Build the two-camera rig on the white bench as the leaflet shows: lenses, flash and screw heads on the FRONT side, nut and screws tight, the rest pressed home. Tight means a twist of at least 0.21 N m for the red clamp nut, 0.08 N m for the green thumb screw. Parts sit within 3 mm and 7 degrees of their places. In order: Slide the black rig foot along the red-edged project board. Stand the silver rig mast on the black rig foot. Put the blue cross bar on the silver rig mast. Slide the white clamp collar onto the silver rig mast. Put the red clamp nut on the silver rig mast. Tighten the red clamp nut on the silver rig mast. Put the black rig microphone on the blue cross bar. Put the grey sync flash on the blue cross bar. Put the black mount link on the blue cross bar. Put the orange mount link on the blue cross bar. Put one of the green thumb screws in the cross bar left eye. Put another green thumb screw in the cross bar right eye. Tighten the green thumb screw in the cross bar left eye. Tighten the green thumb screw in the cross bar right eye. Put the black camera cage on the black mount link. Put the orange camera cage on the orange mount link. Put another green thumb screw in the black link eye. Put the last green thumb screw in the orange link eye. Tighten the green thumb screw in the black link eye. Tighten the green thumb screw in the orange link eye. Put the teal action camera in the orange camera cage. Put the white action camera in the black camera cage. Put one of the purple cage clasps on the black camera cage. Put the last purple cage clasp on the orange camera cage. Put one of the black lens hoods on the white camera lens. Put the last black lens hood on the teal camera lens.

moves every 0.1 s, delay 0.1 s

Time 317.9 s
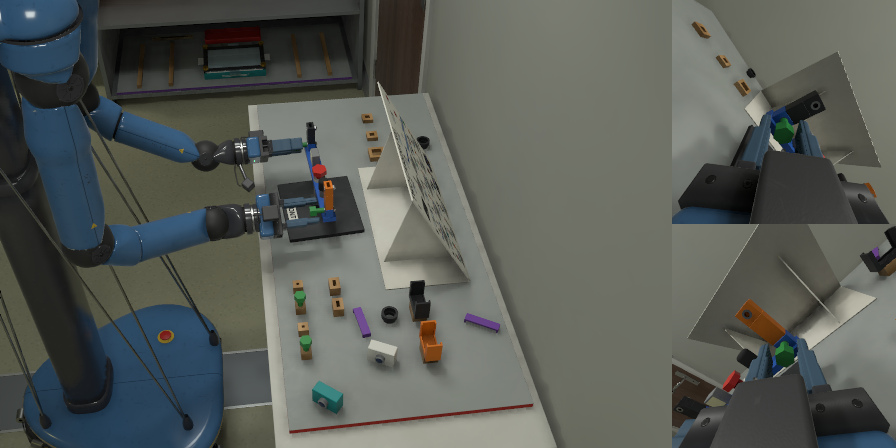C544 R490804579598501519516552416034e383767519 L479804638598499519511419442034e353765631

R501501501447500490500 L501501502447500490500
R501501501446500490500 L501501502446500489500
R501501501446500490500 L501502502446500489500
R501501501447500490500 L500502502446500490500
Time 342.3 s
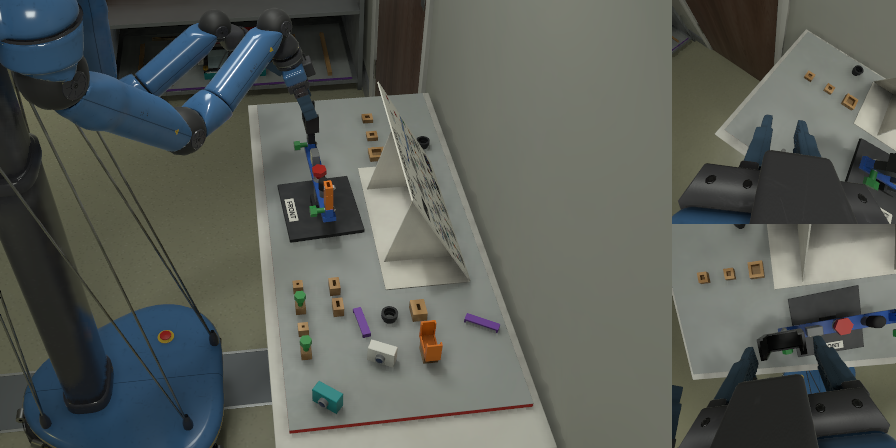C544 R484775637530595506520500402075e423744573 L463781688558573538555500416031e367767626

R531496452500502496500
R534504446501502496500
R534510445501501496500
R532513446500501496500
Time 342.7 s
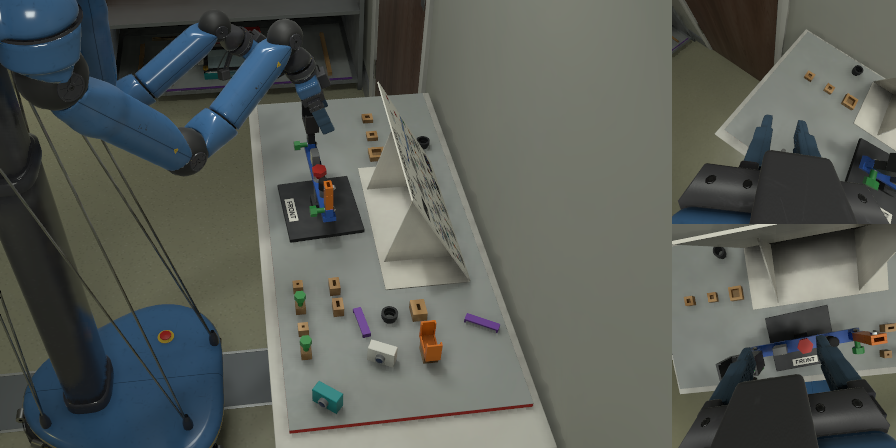C544 R496772617536593507517501401081e425750562 L463781688558573537555500416031e367767626

R529515446500502496500
R528517446500502496500
R527518445500501496500
R526518444500501497500
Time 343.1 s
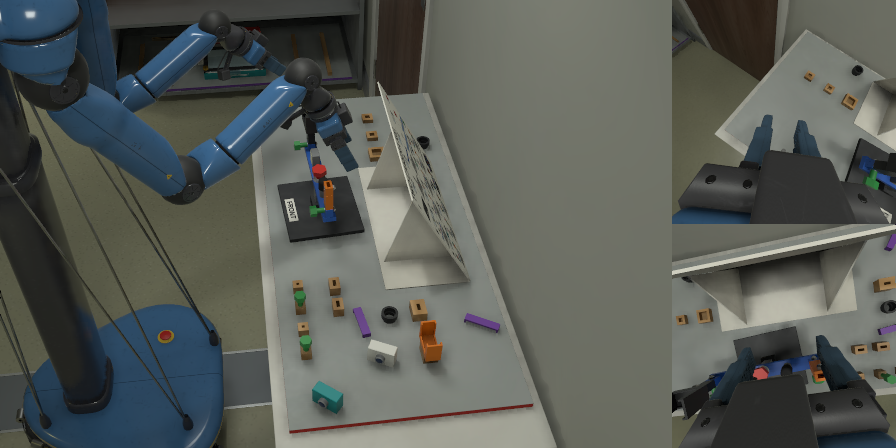C544 R509778592541591507515500401081e424756548 L463781688558573537555500416031e367767626

R525519444500501498500
R524519444500501498500
R522519444499501497500
R522518444
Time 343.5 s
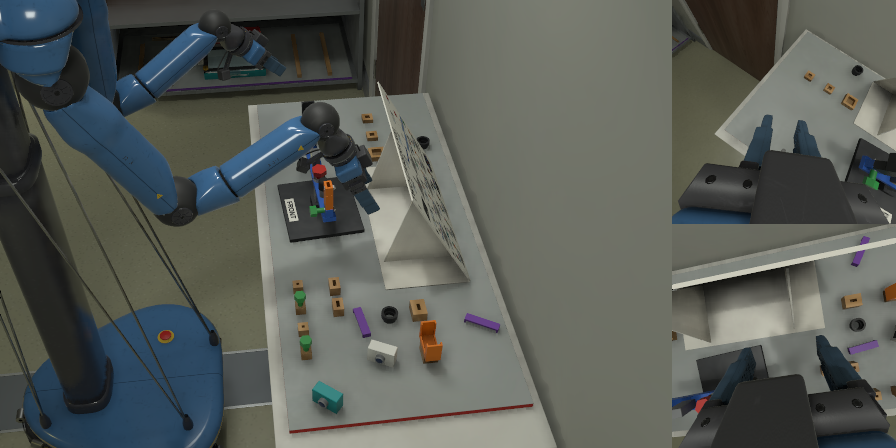C544 R520786566545589507514501401081e423759537 L463781688558573537555500416031e367767626

R521518444500501499500
R521518443
R520518443
R520517442
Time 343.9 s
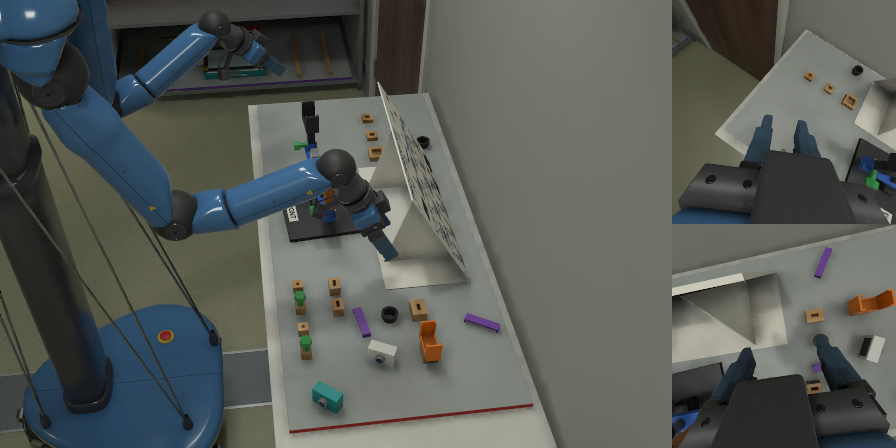C544 R530794537546588506513500401081e426759526 L463781688558573537555500416031e367767626

R520517442
R520517443
R520517446
R519517457
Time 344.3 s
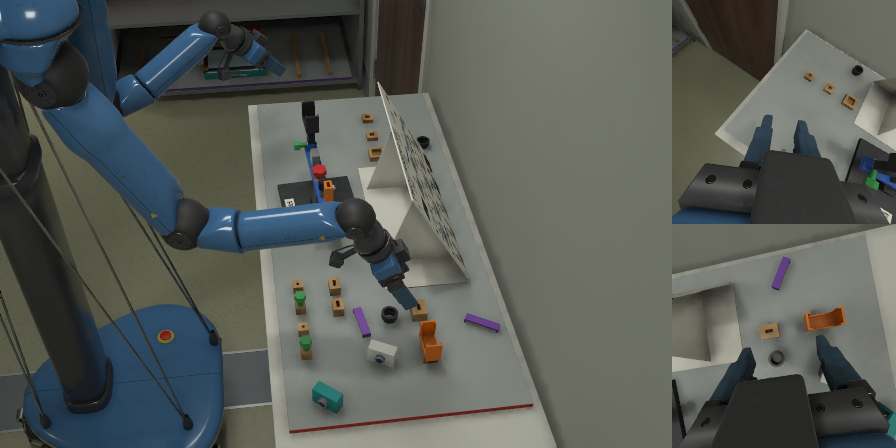C544 R537801514547588506513500401081e431756519 L463781688558573537555500416031e367767626

R516515470
R509509485499500499500
hold
hold
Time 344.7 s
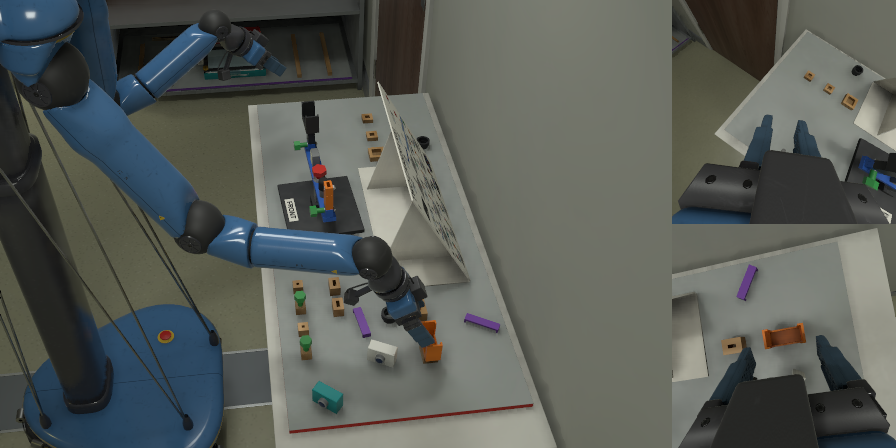C544 R544807500547588506513500401081e438752513 L463781688557573538555500416031e367767626

hold
hold
hold
R502501502
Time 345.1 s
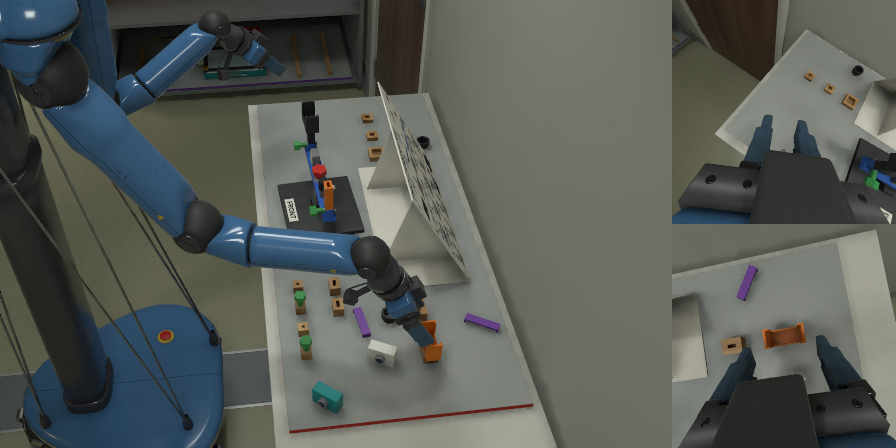C544 R543807500547588506513500401081e438752514 L463781688558573538555500416031e367767626

R502501502
hold
hold
R505509501
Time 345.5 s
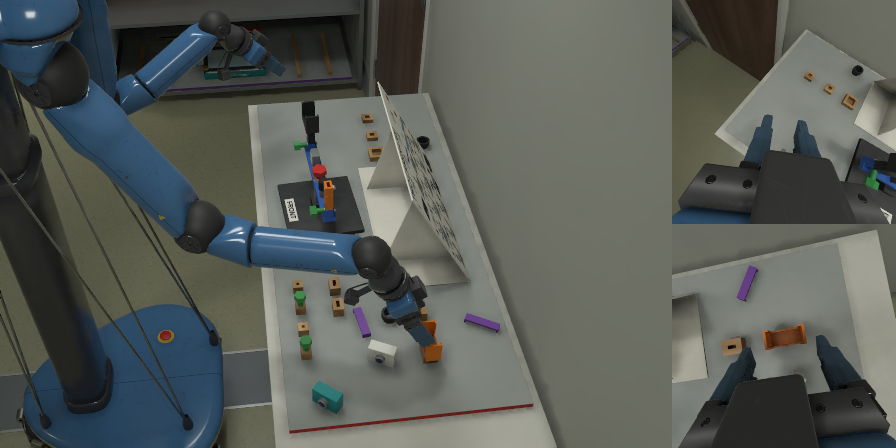C544 R544807500547588506513500401081e438752514 L463781688557573538555500416031e367767626

R510518502501500500500
R512521503
R511519502
R509516502
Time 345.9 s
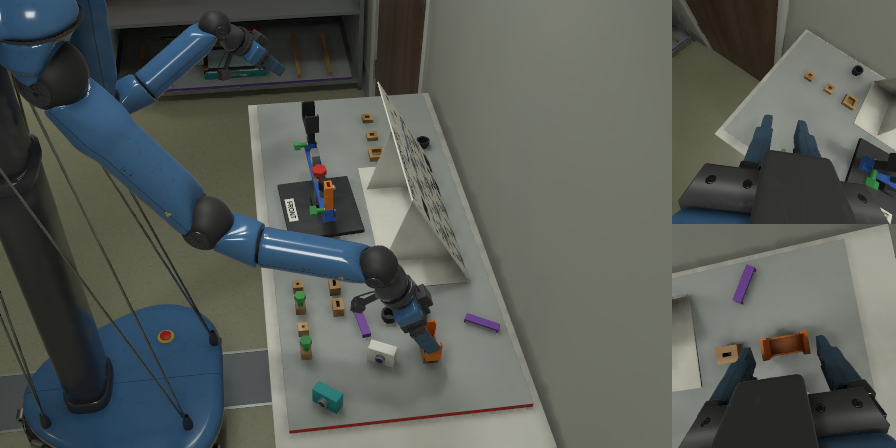C544 R548814501547588507513501401081e442749513 L463781688557573538555500416031e367767626

R507513502
R504507502
hold
R501501501
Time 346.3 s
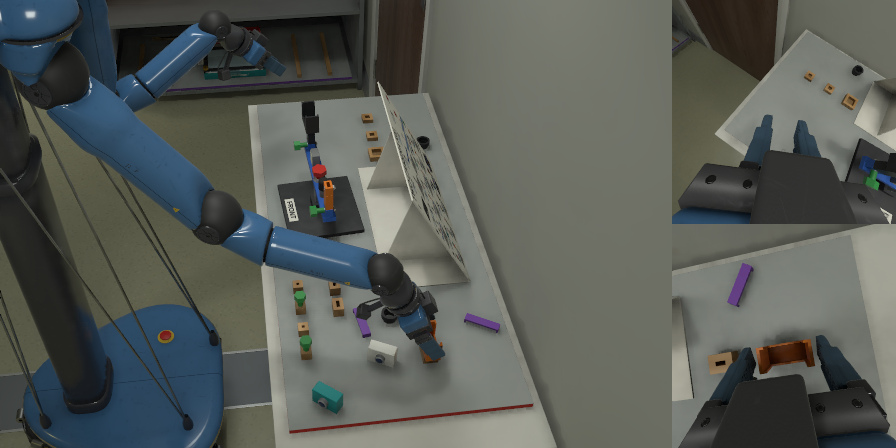C544 R550818501547588507513501401081e447745512 L463781688557573538555500416031e367767626

R501501500500500500472
hold
R500501501
hold
hold
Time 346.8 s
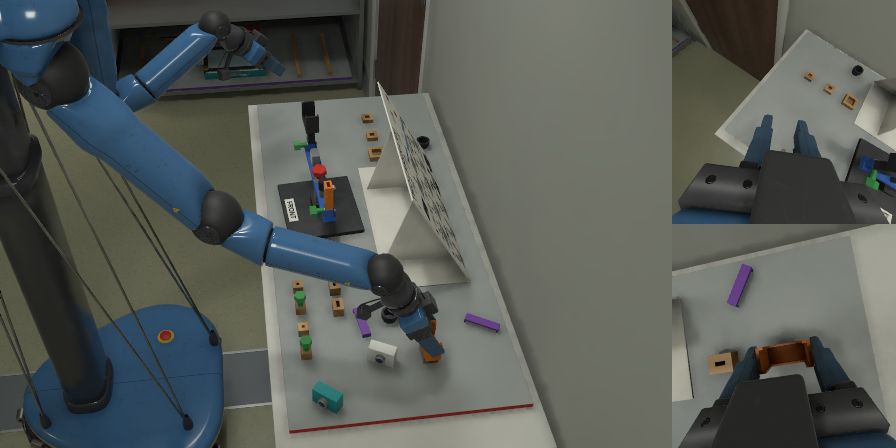C544 R550818501548588507513501401065e447745512 L463781688557573538555500416031e367767626

hold
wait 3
R501491501
R501481502
R499474504
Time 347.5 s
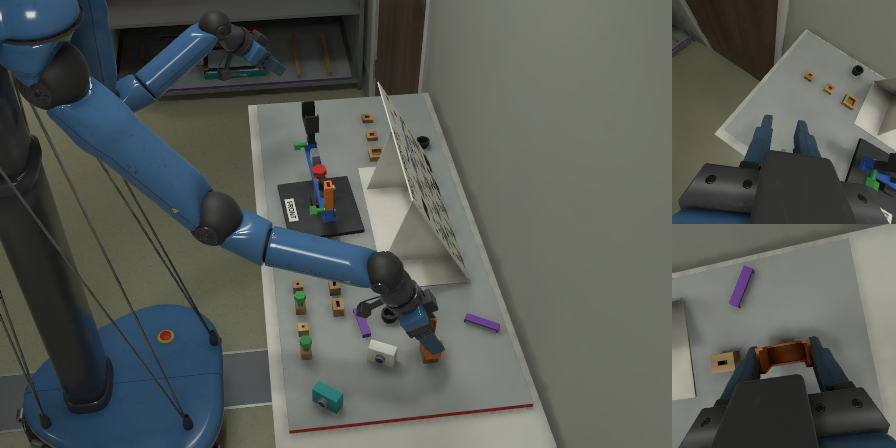C544 R550815501548588507513501401064e446745513 L463781688557573538555500416031e367767626

R496472508499499500500
R488468521
R480465534500499500500
R474467543
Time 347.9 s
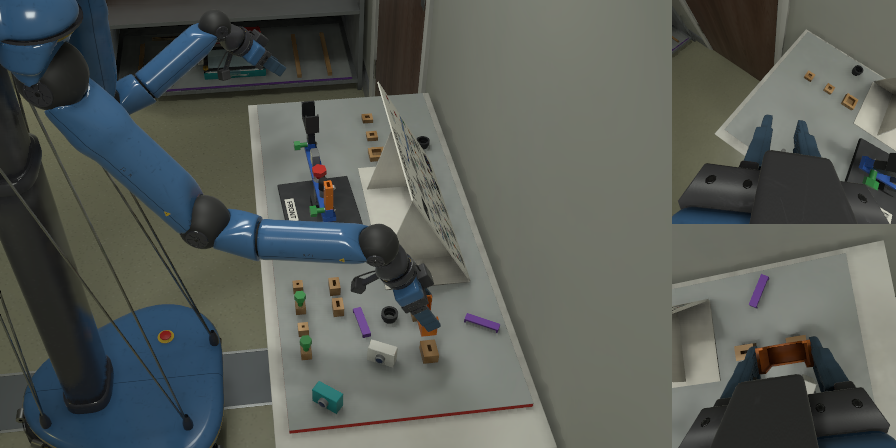C544 R546802507548588507514500401064e441750515 L463781688557573538555500416031e367767626

R472469547500499501500
R471472548
R471474549500498500500
R470475549
